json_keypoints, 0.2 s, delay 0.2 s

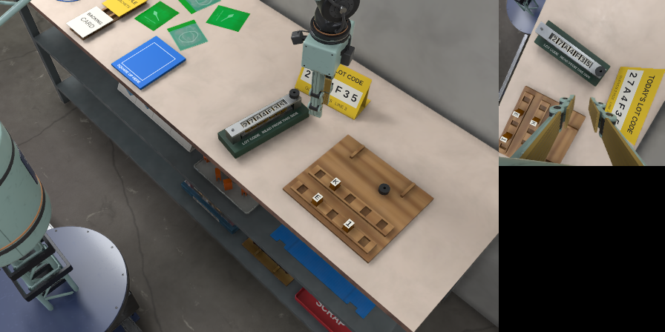R 801 -415 947, 0 1 -100, 94 35 0, 38. Base. Camera 67 -990 1986, 37 44 -82, 74 -67 -3
{"arm": {"points": [801.2, -415.7, 1066.9, 773.6, -424.9, 946.9, 827.9, -404.4, 946.9]}, "base": [0.0, 0.0, 0.000]}

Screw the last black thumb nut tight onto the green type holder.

{"arm": {"points": [793.6, -514.4, 1066.3, 774.7, -536.6, 946.3, 812.1, -492.2, 946.3]}}
